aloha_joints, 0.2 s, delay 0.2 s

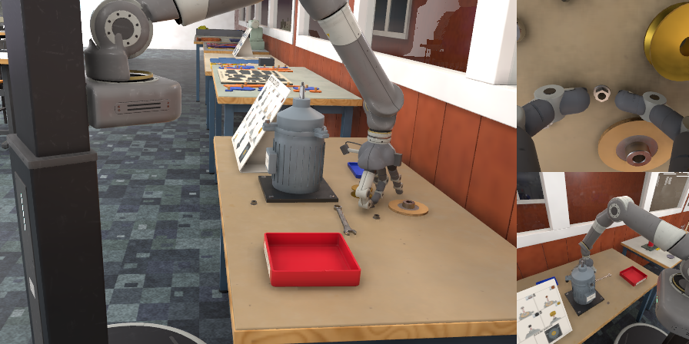R joints 16 65 -3 79 -7 42 -51, 661 -197 8, 0 0 -100, 94 34 0, 24, tips 0 -25 158, 30 124 157, 0 22 160, -30 124 158. Torso joints 762. Base. Camera -317 -1035 488, 55 77 -31, 82 -57 4
[0.286, 1.130, -0.046, 1.377, -0.116, 0.737, -0.898, 0.16, 0.000, -0.025, 0.158, 0.030, 0.124, 0.157, 0.000, 0.022, 0.160, -0.030, 0.124, 0.158, 0.762, 0.000, 0.000, 0.000]

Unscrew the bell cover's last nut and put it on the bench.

[0.289, 1.018, -0.042, 1.431, -0.150, 0.802, -0.945, 0.16, 0.000, -0.025, 0.158, 0.030, 0.125, 0.157, 0.000, 0.022, 0.160, -0.030, 0.125, 0.157, 0.762, 0.000, 0.000, 0.000]
